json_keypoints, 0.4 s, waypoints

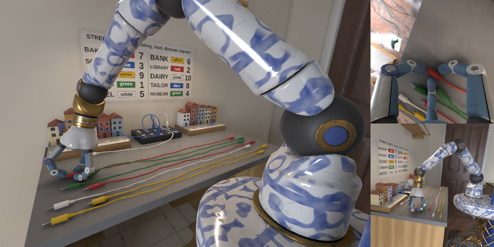R 483 359 3, 0 28 -96, 2 -96 -28, 27, tips 0 -22 132, 19 11 132, -19 9 132. Base. Camera -44 341 279, 80 -55 -25, -56 -83 4
{"arm": {"points": [483.1, 325.0, 118.0, 482.5, 381.7, 9.7, 483.4, 336.2, -3.8], "thumb": [0.0, -22.1, 132.4], "index": [19.3, 10.7, 132.2], "middle": [-18.7, 9.4, 131.9]}, "base": [0.0, 0.0, 0.000]}

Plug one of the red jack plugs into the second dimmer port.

{"arm": {"points": [482.4, 323.8, 115.7, 482.5, 377.6, 6.7, 483.4, 340.4, -4.8], "thumb": [0.0, -17.1, 132.4], "index": [15.3, 8.8, 132.2], "middle": [-14.8, 8.5, 132.8]}, "base": [0.0, -0.2, -0.001]}
